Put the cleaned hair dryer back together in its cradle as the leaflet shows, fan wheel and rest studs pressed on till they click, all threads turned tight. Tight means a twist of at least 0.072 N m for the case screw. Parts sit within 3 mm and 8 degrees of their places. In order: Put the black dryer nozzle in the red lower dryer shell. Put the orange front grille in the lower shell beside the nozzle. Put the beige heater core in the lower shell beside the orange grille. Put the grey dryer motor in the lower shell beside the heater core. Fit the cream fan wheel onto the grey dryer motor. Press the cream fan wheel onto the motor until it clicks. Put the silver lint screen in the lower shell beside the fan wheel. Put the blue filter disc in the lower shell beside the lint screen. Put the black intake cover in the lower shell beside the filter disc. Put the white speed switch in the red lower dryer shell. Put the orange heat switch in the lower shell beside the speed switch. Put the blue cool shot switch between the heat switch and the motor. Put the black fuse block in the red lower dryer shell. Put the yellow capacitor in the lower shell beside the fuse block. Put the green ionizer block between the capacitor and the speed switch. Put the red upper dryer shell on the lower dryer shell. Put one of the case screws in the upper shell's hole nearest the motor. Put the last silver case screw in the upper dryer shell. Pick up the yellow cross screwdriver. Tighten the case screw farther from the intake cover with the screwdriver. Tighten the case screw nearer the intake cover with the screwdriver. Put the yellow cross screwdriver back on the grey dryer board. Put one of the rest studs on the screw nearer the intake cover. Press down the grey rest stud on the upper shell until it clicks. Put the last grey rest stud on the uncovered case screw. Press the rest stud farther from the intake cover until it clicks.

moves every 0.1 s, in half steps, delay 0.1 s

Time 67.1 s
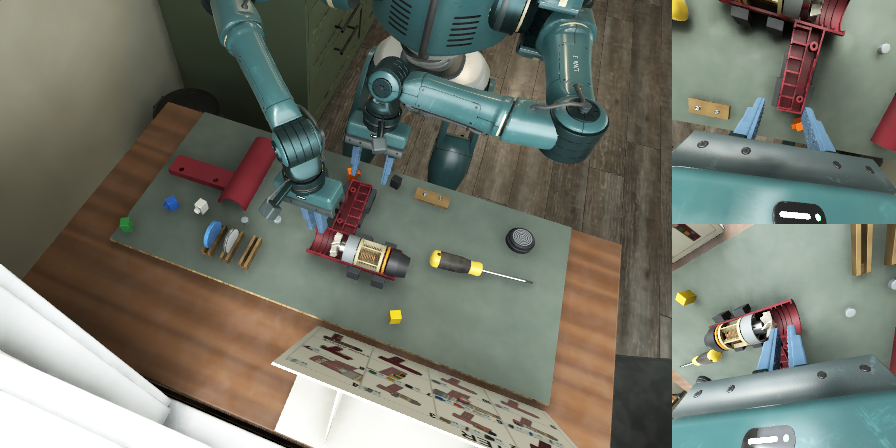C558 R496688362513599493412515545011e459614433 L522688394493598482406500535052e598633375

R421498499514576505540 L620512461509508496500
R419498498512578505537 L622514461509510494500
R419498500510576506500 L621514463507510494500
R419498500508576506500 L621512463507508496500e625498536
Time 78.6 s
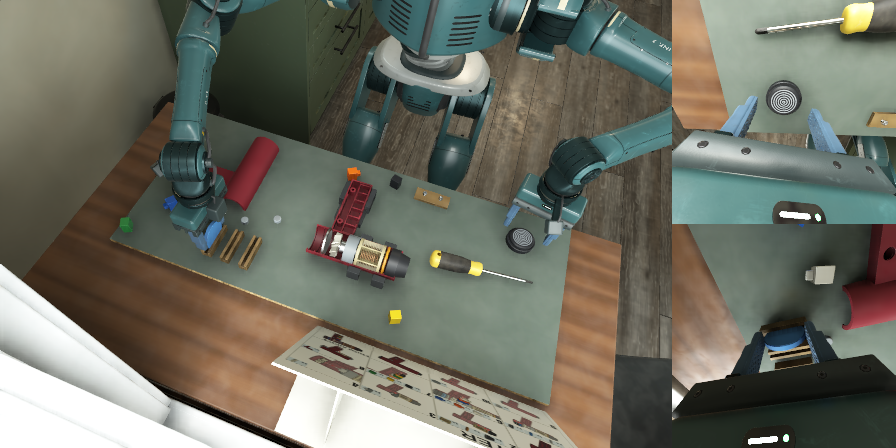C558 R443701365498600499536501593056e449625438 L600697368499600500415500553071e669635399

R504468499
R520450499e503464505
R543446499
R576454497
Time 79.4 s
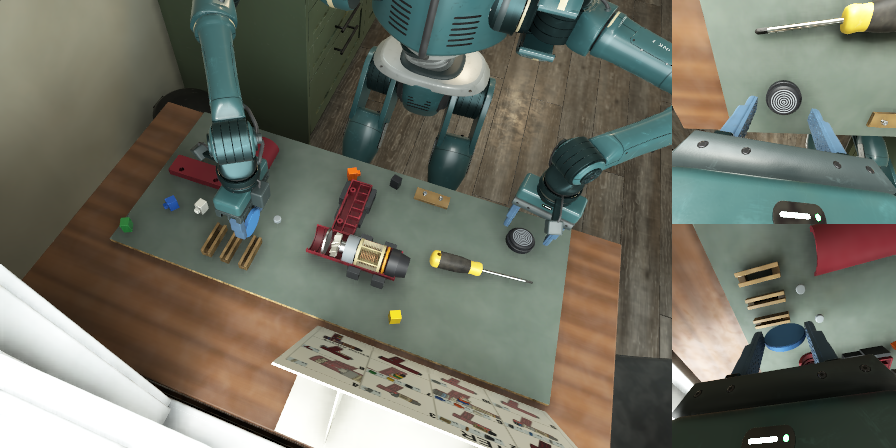C558 R467687364498600499536502593056e453614437 L600697368500600500415500553071e669635399

R614482496501498498500
R608490495
R596504496500498500500
R563528496
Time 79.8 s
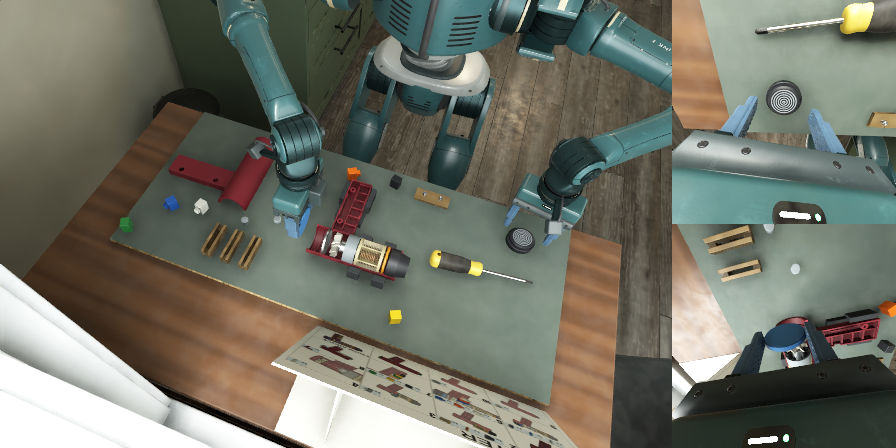C558 R491684363498600499535501594056e462610431 L600697368500600500415500553071e669635399

R531548498
R508550498
R500540500
R500520500
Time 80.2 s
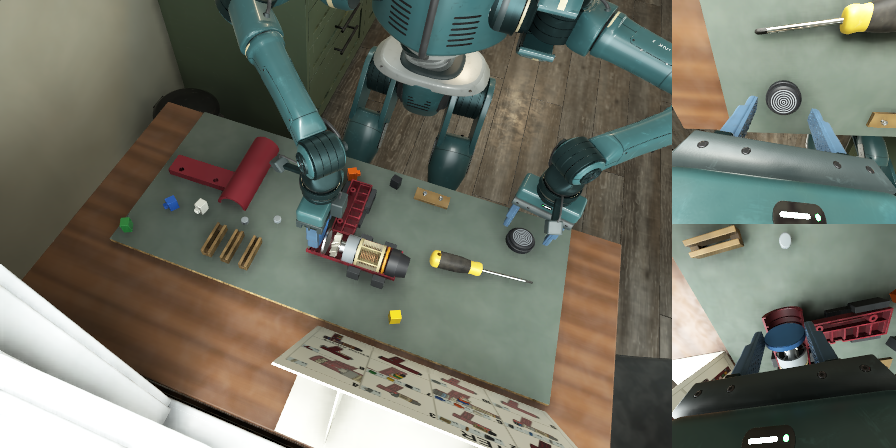C558 R497693362498600499534502594056e467614427 L600697368500600500415500553071e669635399

R500508500
R500500500
hold
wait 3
R501500498499500494500
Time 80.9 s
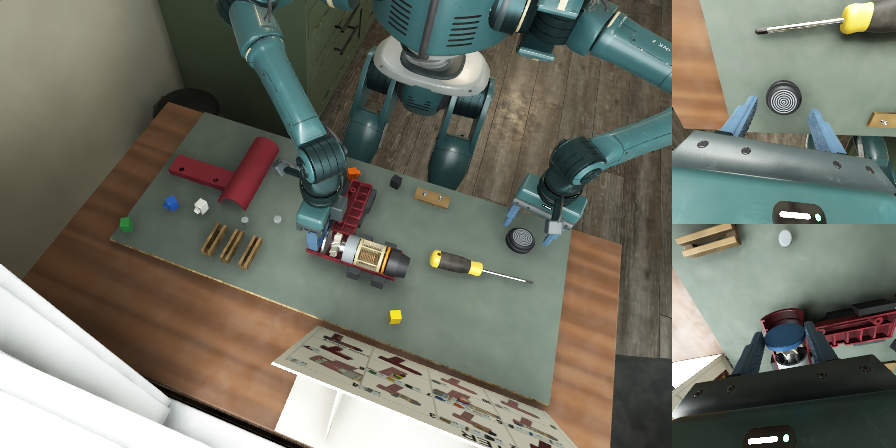C558 R497695362498600499534502594056e466615427 L600697368499600500415500553071e669635399

R501502498495500489500e487498507
R502510500
R502518500
R500524500
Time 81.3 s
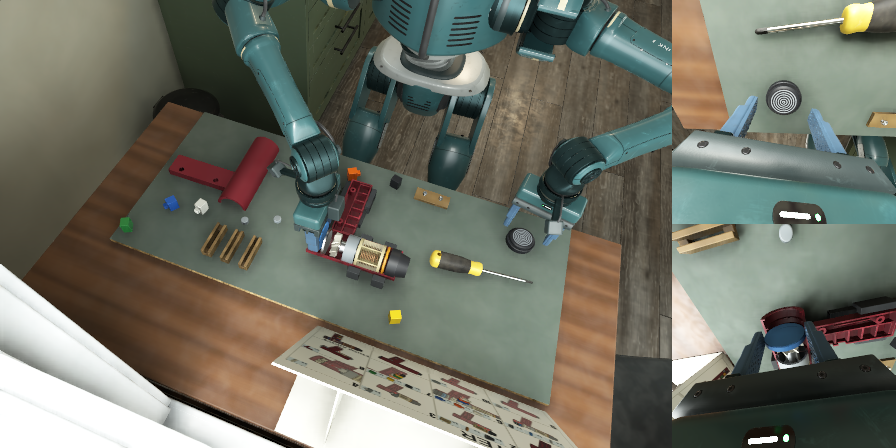C558 R497695362503600497534502594056e465615428 L600697368500600500415500553071e669635399

R500522500
R500514500
hold
R500500500
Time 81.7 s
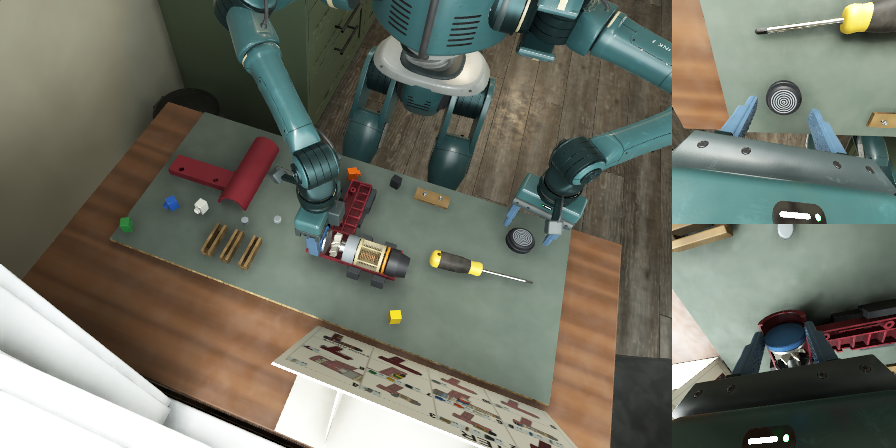C558 R497700362503600497534502594056e465617427 L600697368500600500415500553071e669635399

hold
R500500502502500500512
hold
R500500500
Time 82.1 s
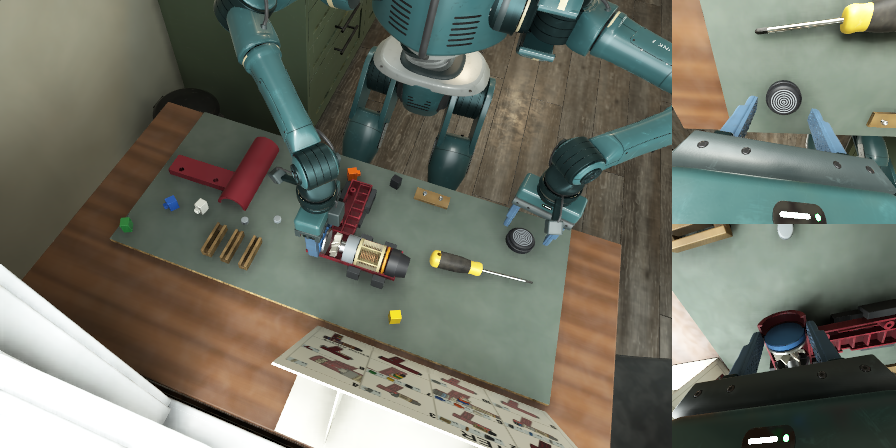C558 R497700362503600498534501594065e465617427 L600697368499600500415500553071e669635399

hold
hold
hold
R500486500 L500510498
R500472500 L500522498
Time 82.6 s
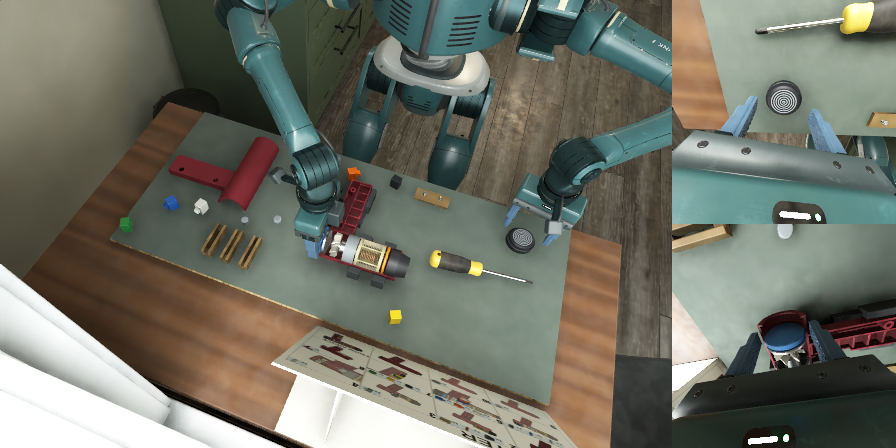C558 R497699362503600498534501594068e465618427 L600697368499600500415500553071e669635399

R500454500 L500532500
R500446500 L500536500
R500448500 L500534500
R500464500 L500526500
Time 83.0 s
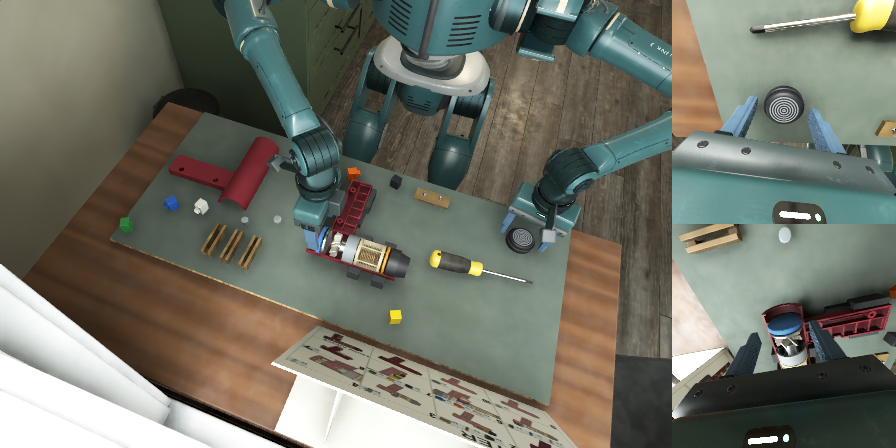C558 R497690362503600497534501594068e465613428 L600704368499600500415500553071e668637399

R500480500 L500516500
hold
hold
hold
L500500502500500500482
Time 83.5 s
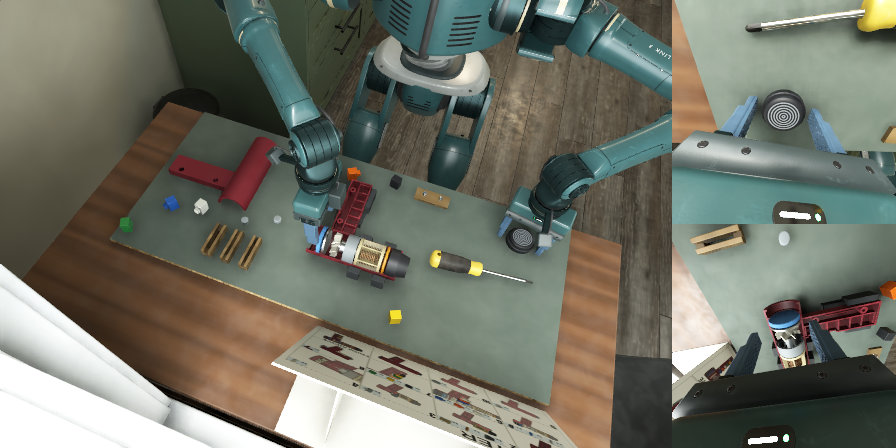C558 R497686362503600498534501594068e465611429 L600707368499600500415500553071e668638399

hold
L500500500
hold
hold
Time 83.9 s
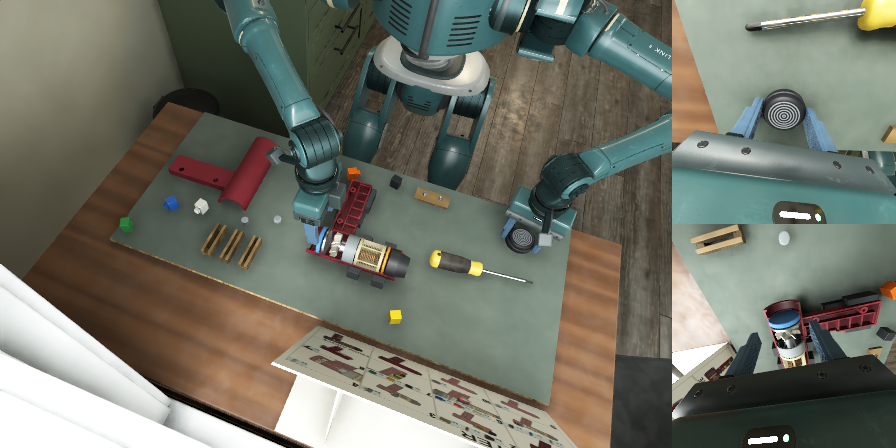C558 R497686362503600498534501594068e465611429 L600707368499600500415500553056e668638399

hold
R502484500500498498500 L500484500500500500497
R506466500499496496505 L498464500500498502500
R528452505499486482500 L484442500500494506500
R552450509500474467500 L465430499499490513500
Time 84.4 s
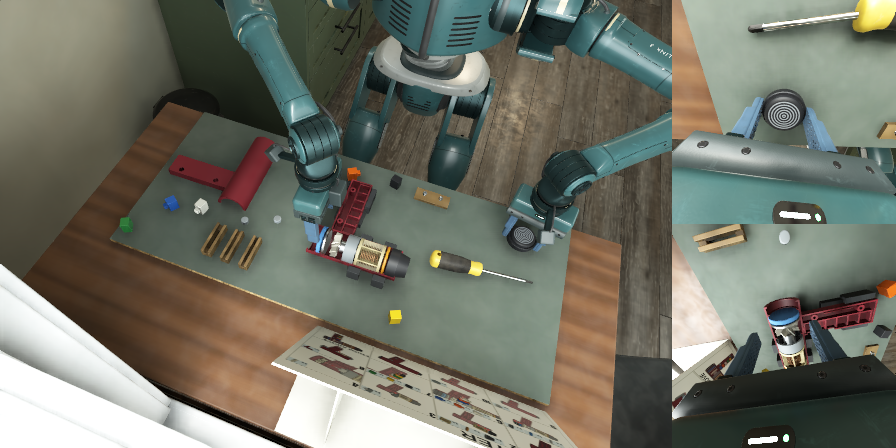C558 R498683362505600497533501594073e464609430 L600704368499600500415499553056e668637399

R567446512499466455500 L425438498499482527500
R571442513498464451500 L390454499500474541500e482490480
R571442513493466450500 L372462500502468549500
R565448512492470454500 L367462497505468550500
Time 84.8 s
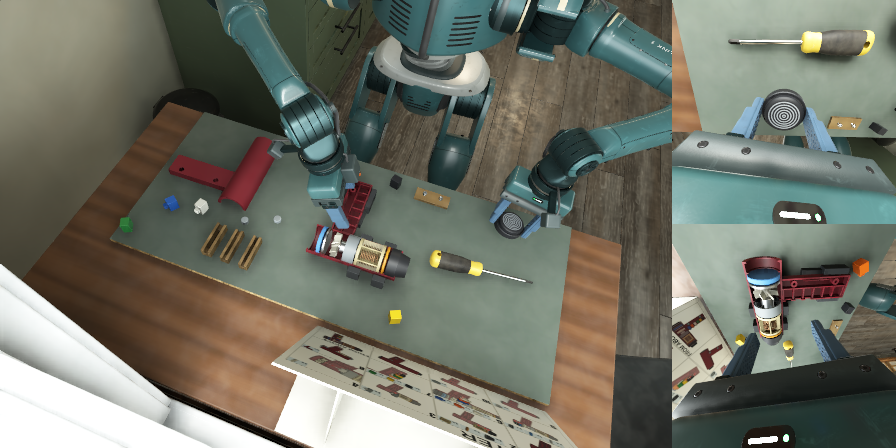C558 R511671364533594501511495599073e460612432 L586691368481598499411483542056e666635397

R550460510493478465500 L368464499507468552500
R533472506494484475500 L368464499511470553500
R515488502 L371462498513472552500
R506496500499498496500 L375462497515474550500
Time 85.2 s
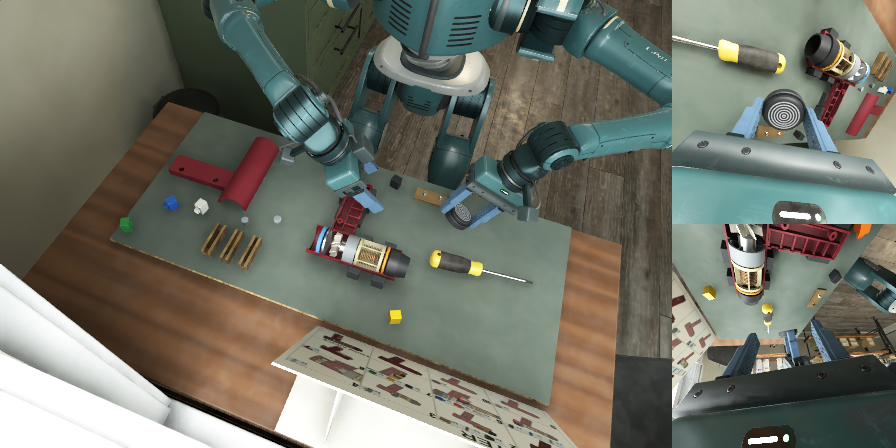C558 R522663366556583504493500600073e458617432 L558683368448585496416449519056e659637391

R502500500 L388466500514478546500e458518474
L407470501512482538500
L434478498509488529500
L454486499507492521500
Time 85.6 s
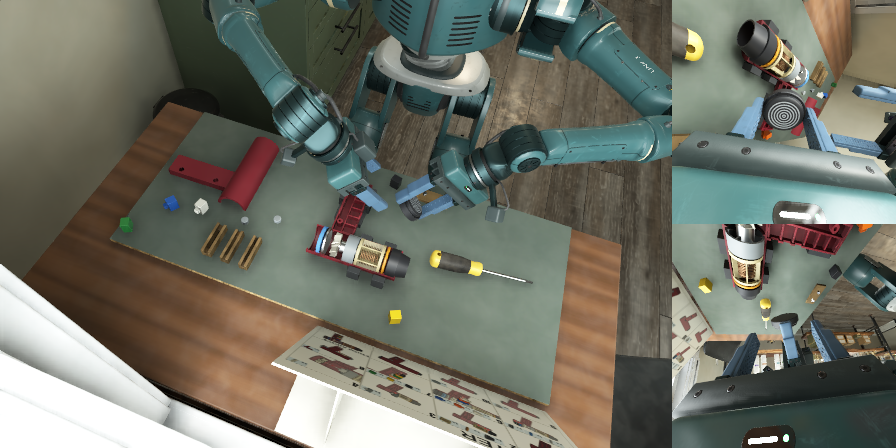C558 R523662366558582504492501600073e458617432 L535676368425565493435424500056e651641385

L479494499
L494498500
hold
hold
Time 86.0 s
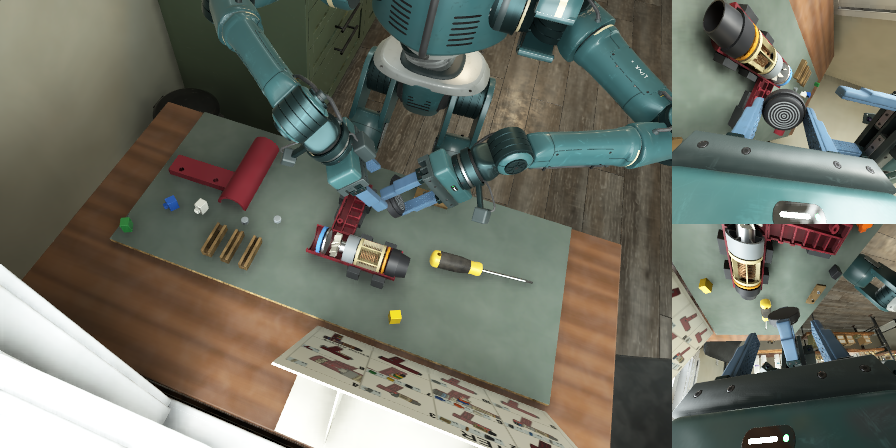C558 R523662366558582504492501600073e458617432 L529674368419558493442419495056e648643384

hold
R506510500
R513520503 L500500500
R519528503
R523530502
R525532502
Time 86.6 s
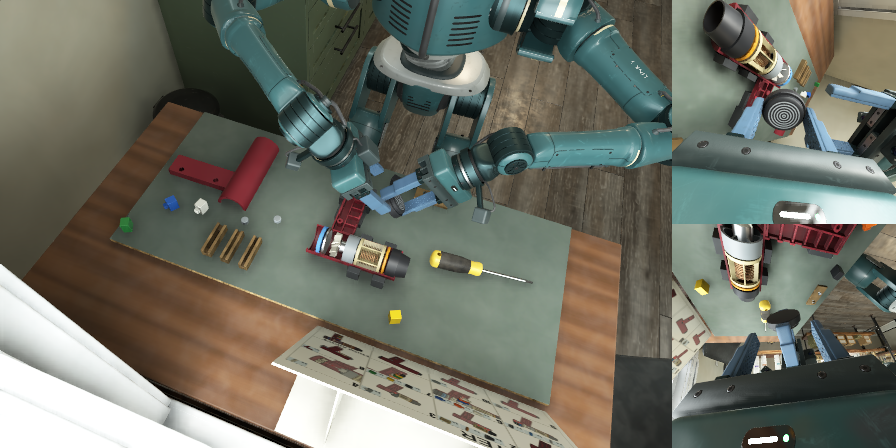C558 R525666367558582504492501600073e458619431 L529674368419558493442419495056e648643384

R523532502
R519528501
R515522502
R511514501
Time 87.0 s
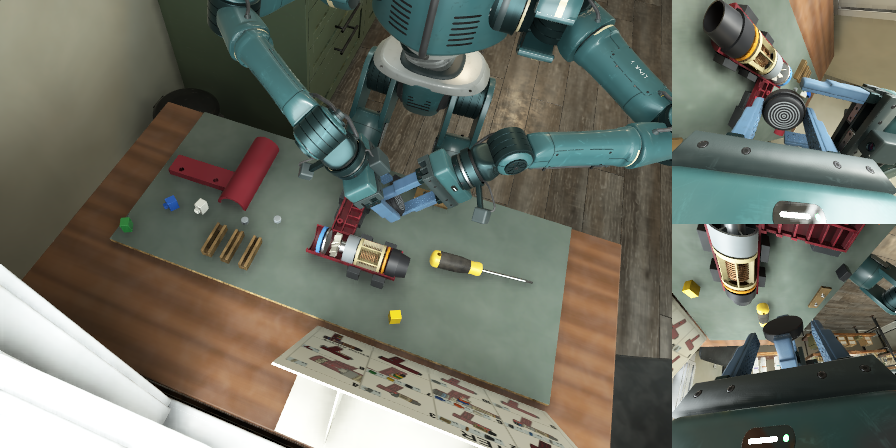C558 R530672367558582504492501600073e460621430 L529674368419558493442419495056e648643384

hold
hold
R498500500500500500481
hold
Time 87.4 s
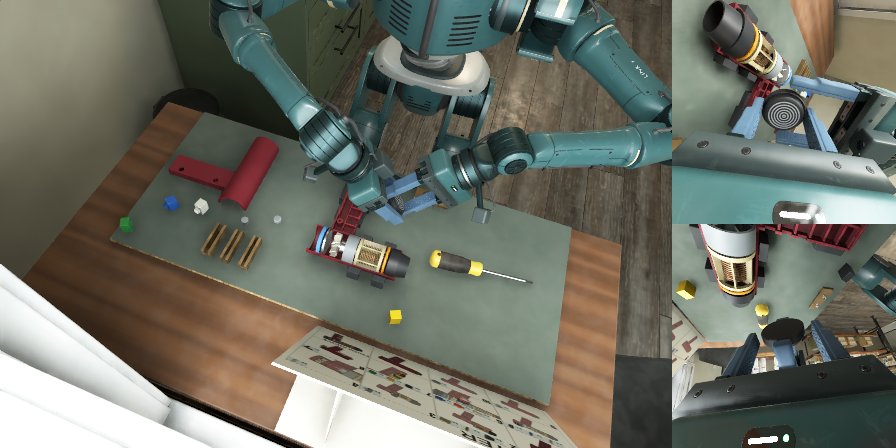C558 R531674367558582504492501600073e460622429 L529674368419558493442419495056e648643384

hold
hold
R500500500500500500496
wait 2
L500500500500500500516
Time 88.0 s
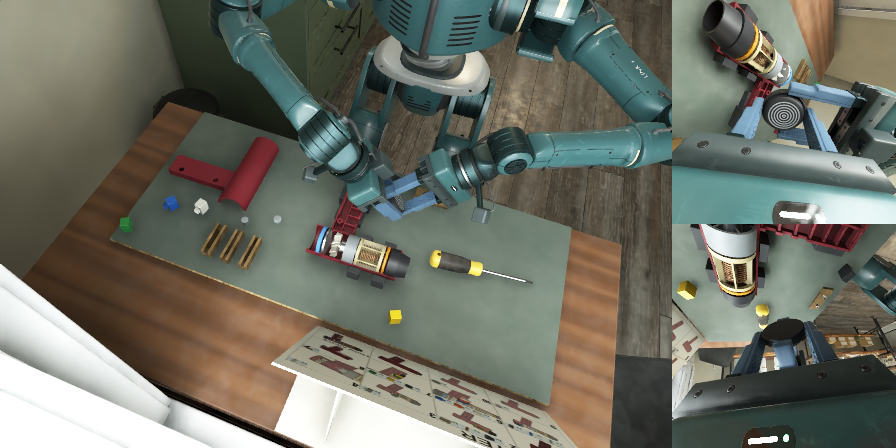C558 R531674367558582504492501600056e460622429 L529674368419558493442419495056e648643384

hold
hold
hold
hold
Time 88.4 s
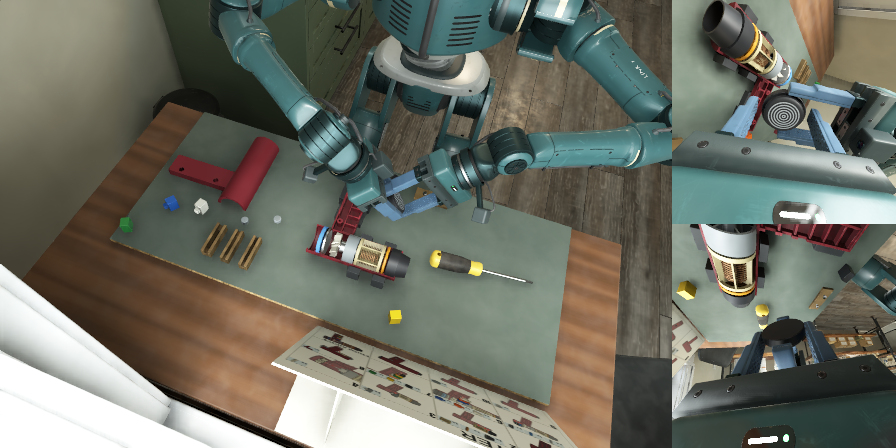C558 R531674367558582504492501600056e460622429 L529674368419558493442419495071e648643384

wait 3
L513490501
L529480501
L554468501501500496500
R500500500500498500500 L573466496503500487500
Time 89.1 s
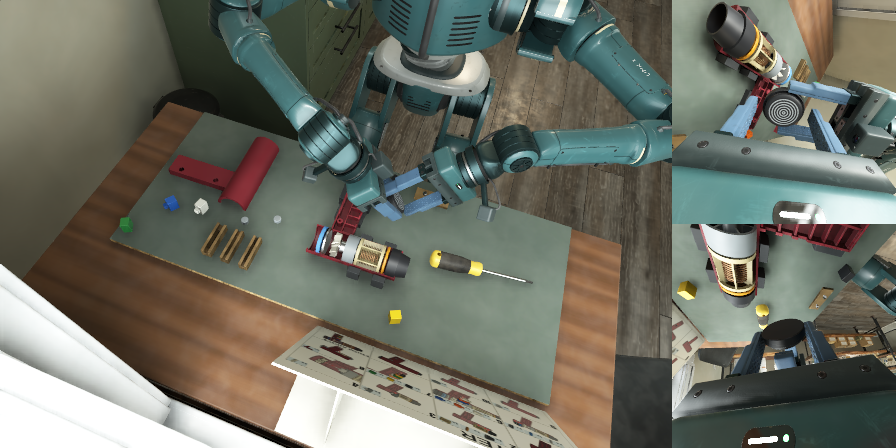C558 R531674367558582504492501600056e460622429 L532672368419558493442419495072e650642385

R494500500492490502500 L584482483505500470500
R487502499483478504500 L587504469505500453500
R477506498473460509500 L587516461505500445500
R470508495466446511500e501504498 L586520457506500441500e480466485
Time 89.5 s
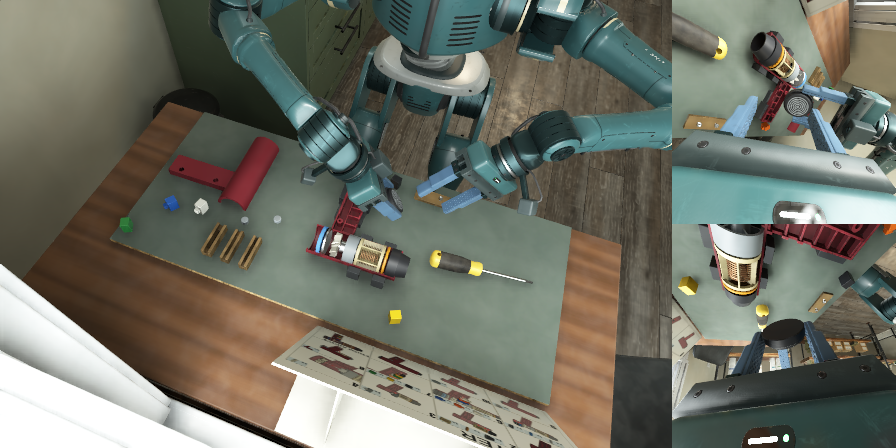C558 R530674367556583504484506598056e460622430 L548668365432573494427432493072e657636389

R468508496462438514500e500498500 L584520458507500440500e471466483
R464508497460434514500 L586518457507500440500
R462508497462432514500 L583516462506500443500
R462510495465430515500 L577514464503500448500
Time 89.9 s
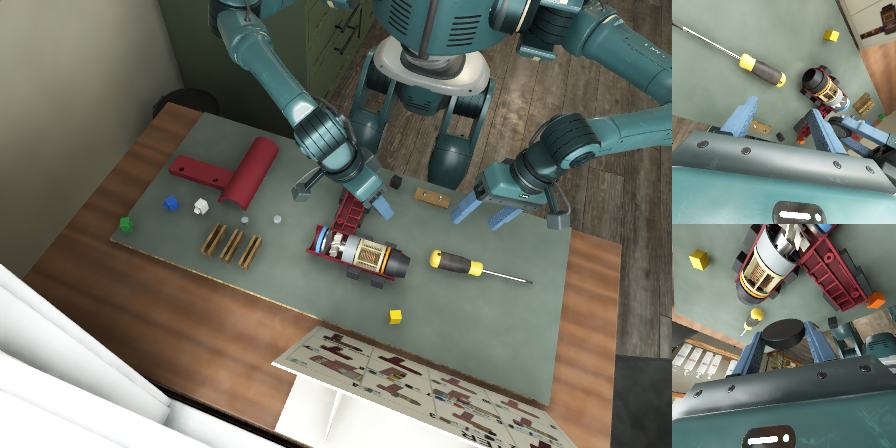C558 R523676367546589504443526578056e460622430 L566672356468595498406468492072e653630386

R464510495467430515500 L559510473502500460500
R464508497469428516500 L541506481503500470500
R464508497471426516500 L520502491
R464508495473426515500
